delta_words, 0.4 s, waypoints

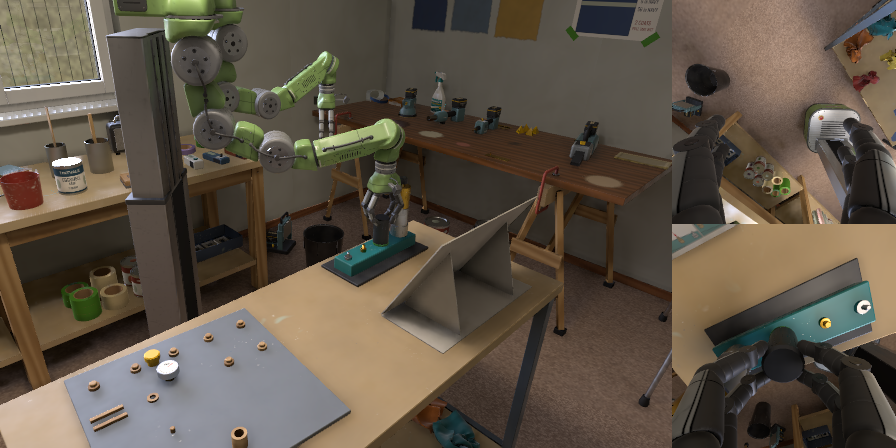R 150 618 1308, 0 100 0, -93 0 -38, 30, tips 19 -24 147, 18 22 146, -18 21 145, -18 -22 146. L -28 519 1905, 0 100 0, 4 0 -100, 126, tips 18 74 147, 18 -74 147, -18 -74 147, -18 74 147. Base. Camera 751, 1 44 90, 100 -2 0

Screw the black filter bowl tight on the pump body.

R up 1 near 1 cw 51 close 15t500512497i500487496m500489496r500514496 L near 1 tipaway 0 B500500500
